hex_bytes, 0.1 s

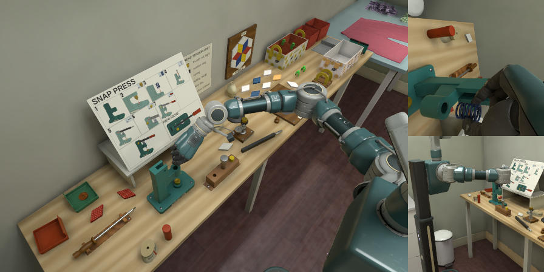R -93 755 566, -59 79 17, -31 -3 -95, 10, tips 16 29 124, 15 64 125, 7 45 62, -10 43 56, -22 42 51. Base. Camera 1771, 1 75 67, 100 -1 0

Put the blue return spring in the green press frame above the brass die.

83B80E85C7F07E97DBFFF800800800800800800800800800800800800800800800800800800
